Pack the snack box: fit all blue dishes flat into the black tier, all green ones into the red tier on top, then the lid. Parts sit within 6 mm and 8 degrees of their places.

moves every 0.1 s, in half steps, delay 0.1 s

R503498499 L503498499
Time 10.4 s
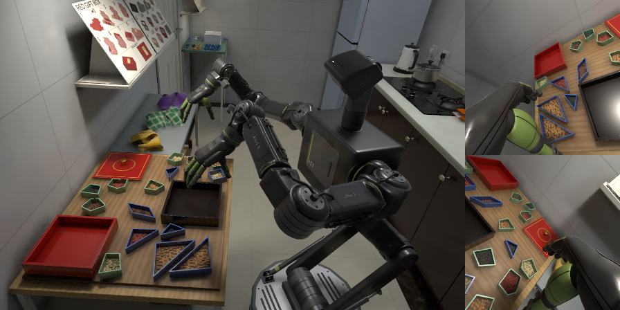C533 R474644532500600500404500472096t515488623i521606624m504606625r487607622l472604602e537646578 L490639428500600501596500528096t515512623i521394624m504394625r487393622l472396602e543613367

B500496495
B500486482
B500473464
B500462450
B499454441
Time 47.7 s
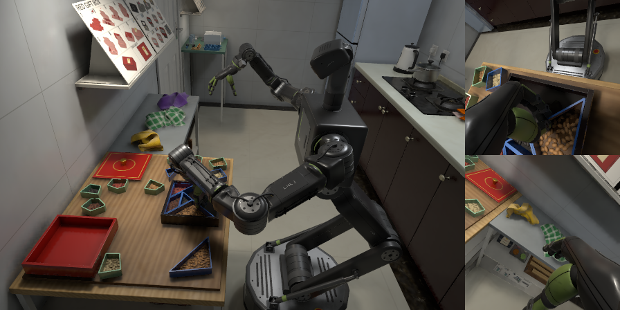C533 R496644604500600500400500503096t515488623i521606624m504606625r487607622l472604602e571646628 L481691457485597480433475430000t515462624i524449625m506448625r490457556l478458551e521648401

hold
Lt502484494i497507497m500506497
Lt500495498i499502499m500502499
L502496497t500501500i500499500m500499500
L502492497t500503500i501497500m500497500
L502474497500496500500t500505500i501495500m500495500
L501458494500488500500t501506500i501492500m500492500r500502503l501502503
L500456479500466500500t500503500i499493500m500494500r500501503l501503505
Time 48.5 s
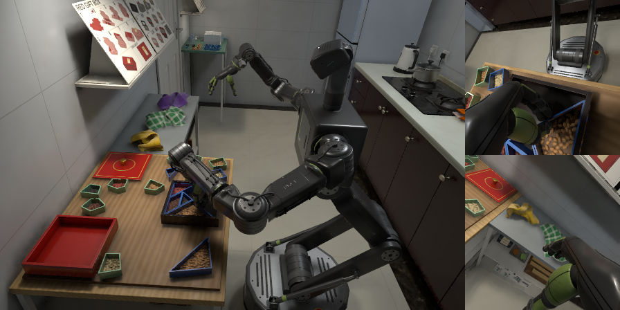C533 R496644604500600500400500503096t515488623i521606624m504606625r487607622l472604602e571646628 L481686456486597479436475427009t515467624i525443625m506442625r490457556l478458551e521646400

L501464466500442500500r500502507l501502506e527482458
L501476457502430501500r500501503e537486447
L501488457502426501500l500500504e540492449
L503496458502428501500r500500502l500500502
L502496460500428500500l500500502
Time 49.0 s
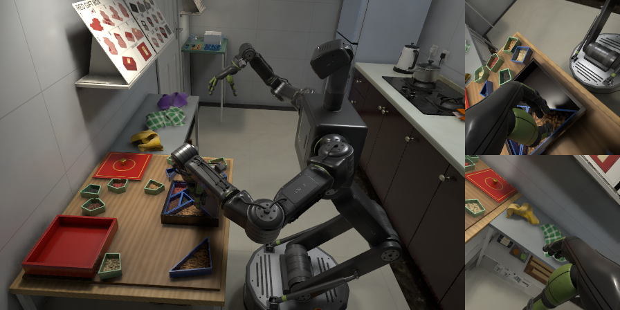C533 R496644604500600500400500503096t515488623i521606624m504606625r487607622l472604602e571646628 L482681445501597476492476403014t515468624i524439625m506439625r490459562l478461558e531643387

L500498459499428502500r500500502
L501498457499428502500r500500502
L504498456500428500500r500500502
L503500458500428500500
L501500457499428502500r500501501
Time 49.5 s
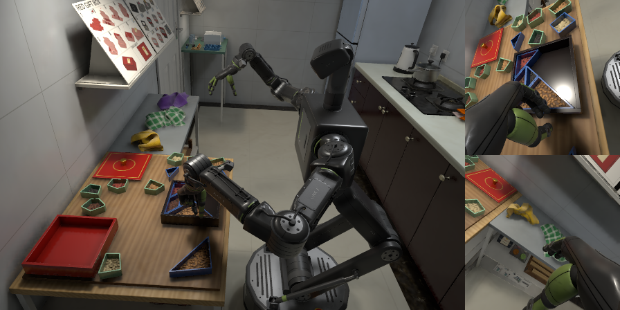C533 R496644604500600500400500503096t515488623i521606624m504606625r487607622l472604602e571646628 L482681434516597482555476420014t515468624i524439625m506439625r490459565l478460559e543641376

L501498457499428502500
L503498458499428502500
L503498458499428502500e535482479
L504498456499426502500e530482483
L504498456499428502500e526492487
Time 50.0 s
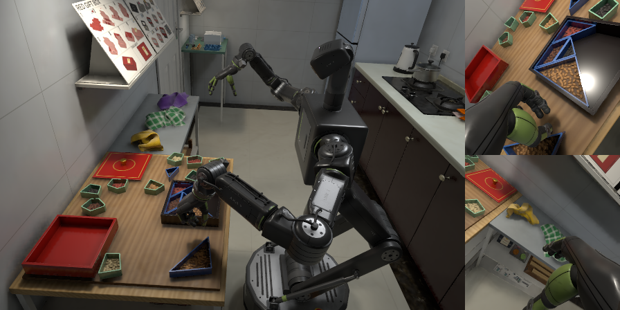C533 R496644604500600500400500503096t515488623i521606624m504606625r487607622l472604602e571646628 L483681423523597496594477474014t515468624i524439625m506439625r490460566l478460559e553638371

L502498455500428500500
L504498456498428499500
L504498456497426501500
L504498456497428501500
L505498459498428499500
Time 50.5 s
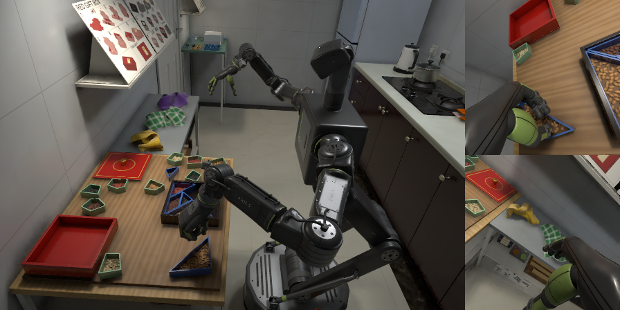C533 R496644604500600500400500503096t515488623i521606624m504606625r487607622l472604602e571646628 L484681411520597511588477541014t515468624i524439625m506439625r490460566l478460559e556637369

L505498459498428499500
L504498456497428501500
L504500456497428501500
L505500459500428500500
L507502460500428500500e488496505
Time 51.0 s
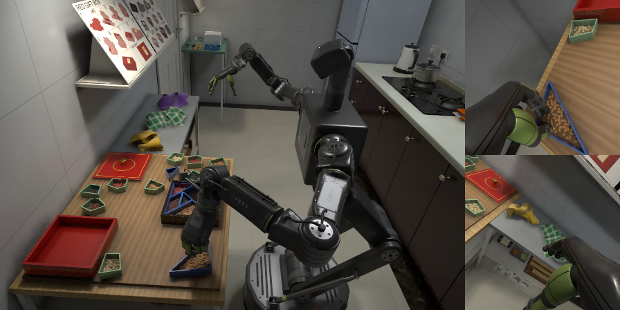C533 R496644604500600500400500503096t515488623i521606624m504606625r487607622l472604602e571646628 L484681400509597521542477588014t515468624i524439625m506439625r490460566l478460559e554638370

L508506458498428499500e484496507
L506508462498432499500e483508509
L503516470498444499500e490510506
L503520479498462499500
L504512489498480499500
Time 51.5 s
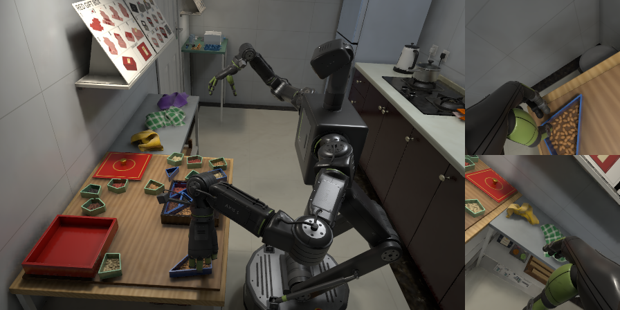C533 R496644603500600500400500503096t515488623i521606624m504606625r487607622l472604602e571646628 L485685391497597522488477597014t515468624i524439625m506439625r490460566l478460559e551639371

hold
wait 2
L500498500
L500500500
L502508501502502501500
L502516501
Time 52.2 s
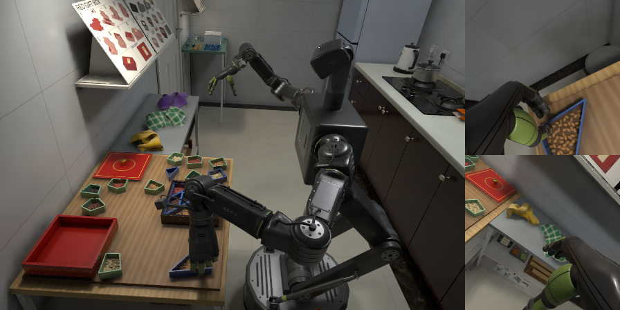C533 R496644604500600500400500503096t515488623i521606624m504606625r487607622l472604602e571646628 L485686391497597522486477596014t515468624i524439625m506439625r490460566l478460559e551639372

L502522501
L502526501
L502522501
L500516500
hold
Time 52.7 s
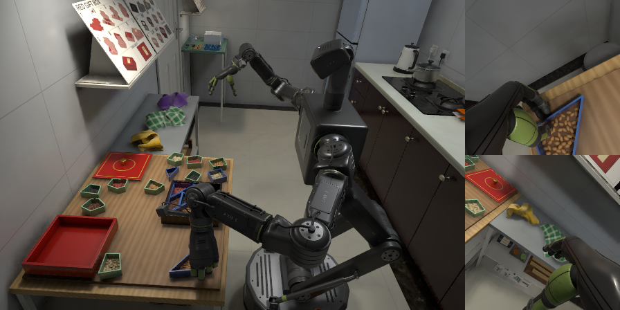C533 R496644603500600500400500503096t515488623i521606624m504606625r487607622l472604602e571646628 L485692391497597523486477596014t515468624i524439625m506439625r490460566l478460559e552641372

L503500499
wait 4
L502498501
hold
hold
hold
L500500500t500496500i500503500m500504500
hold
L502500501i500503500m500505500
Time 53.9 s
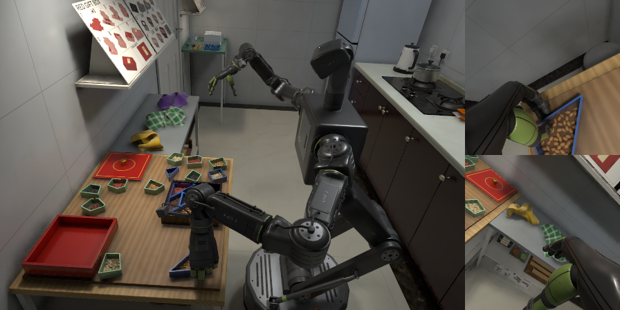C533 R496644603500600500400500503096t515488623i521606624m504606625r487607622l472604602e571646628 L485693391497597523486477596011t515466624i524440625m506440625r490460566l478460559e551641372

Lt500497500i500504500m500505500
Lt500497500m500505500
Li500504500m500502500
Lt500497501i500504501m500499500
Lt500501500i500504500
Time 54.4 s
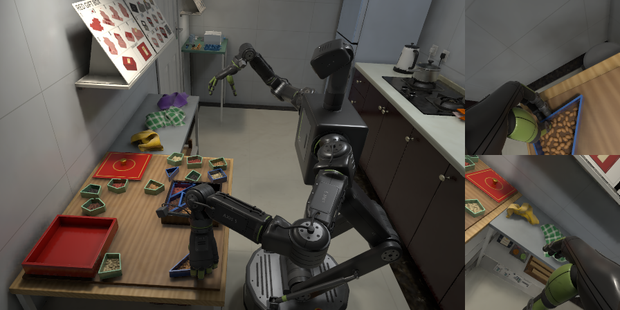C533 R496644603500600500400500503096t515488623i521606624m504606625r487607622l472604602e571646628 L485693391497597523487477596002t515462624i524445625m507445626r490460566l478460559e552641372

Lt501498499i499501499m500503499
L502496501t501489496i498505497m499507497r500499498l501500499
L502474501499502502500t502481492i498507496m499510495r500500497l501500497
L500450504499506502500t502479491i498509496m499509495
L499436522500522500500t502480492r500500497
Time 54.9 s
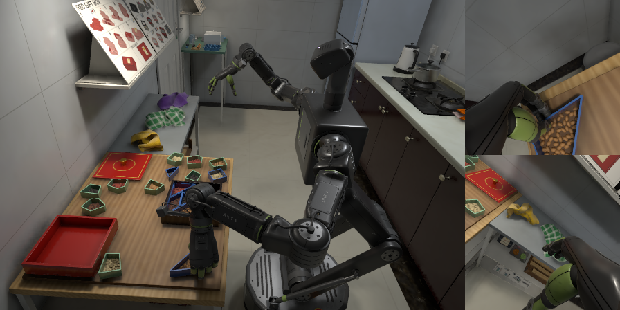C533 R496644603500600500400500503096t515488623i521606624m504606625r487607622l472604602e571646628 L485689391497597522488478597000t515461624i523447625m506447624r490460564l479460557e551640372

L499434546500540500500r500500497l500500498
L497448565502558501500l500500498
L495468573503568499500r500500497l500499498
L496482576501570498500
L497490579500572500500r500499497l500499498e483498509
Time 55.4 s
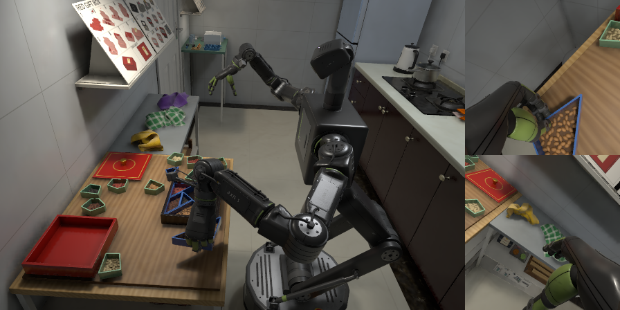C533 R496644604500600500400500503096t515488623i521606624m504606625r487607622l472604602e571646628 L484677406508597521534477591000t515460624i523447625m506447624r490460560l479460554e548638373

L497496579502572501500e482498511
L497498579503570499500e483502509
L498496580503570499500t501481492r499499499l500499498e479502513
L498496580502572501500e478502515
L498498580502572501500e473502519
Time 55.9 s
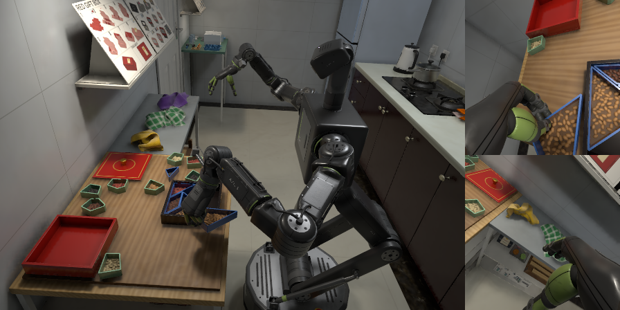C533 R496644604500600500400500503096t515488623i521606624m504606625r487607622l472604602e571646628 L483676428520597511584477549000t515460624i523447625m506447624r490459557l478459552e542639377

L498498580503572499500r500499499
L499496578501570498500
L499496578500570500500
L499498578502570501500
L500498576503570499500
